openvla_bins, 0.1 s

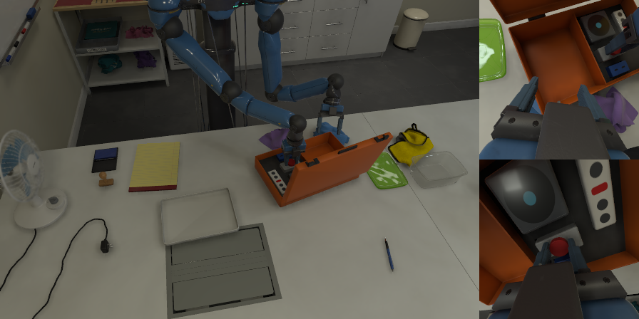R 231 8 1495, 0 68 73, -99 13 -12, 36. L 410 -130 1532, -8 97 22, -99 -10 10, 80. Base. Camera 1182, 0 -67 -74

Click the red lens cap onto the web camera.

128 129 129 128 128 128 0 128 128 128 128 128 128 217 128 128 128
